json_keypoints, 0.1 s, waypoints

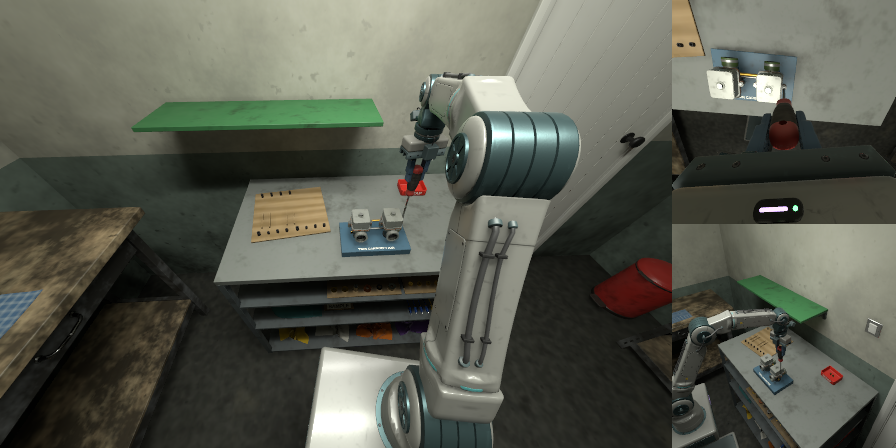R 596 3 289, -2 0 -100, 36 -93 -1, 31. Camera 3 161 672, 69 9 -72, 13 -99 0
{"arm": {"points": [598.5, 3.3, 408.9, 587.3, 27.2, 289.1, 605.6, -20.3, 288.7]}}

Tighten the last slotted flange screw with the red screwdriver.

{"arm": {"points": [599.2, 5.0, 413.8, 592.2, 25.2, 293.8, 602.4, -16.2, 293.8]}}
